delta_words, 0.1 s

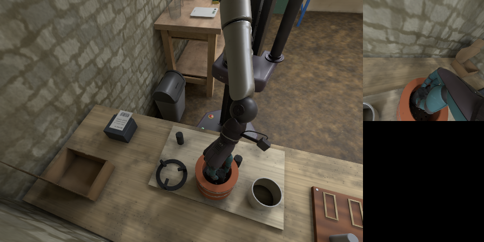R 77 607 206, 13 97 -21, -85 0 -52, 17, tips 15 24 124, 15 67 125, 7 45 63, -10 43 56, -22 42 51. Camera 1600, -8 81 58, 100 10 0

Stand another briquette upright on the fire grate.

R down 15 away 1 tipaway 0 close 15t501514497i502486497m500499501r500500500l501500501
